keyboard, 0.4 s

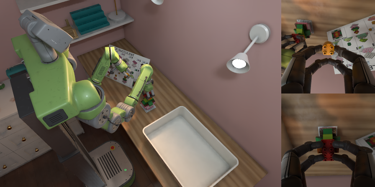R 2 1047 853, -1 100 0, -53 0 85, 20, tips 18 -18 130, 18 17 130, -18 18 131, -18 -18 131. L -131 914 958, 35 91 23, -55 1 83, 25, tips 18 20 146, 18 -20 146, -18 -5 141, -18 5 141. Base. Camera 1195, -3 77 64, 100 4 0

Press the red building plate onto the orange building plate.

R> d1 f1 w1 x3 L> x15
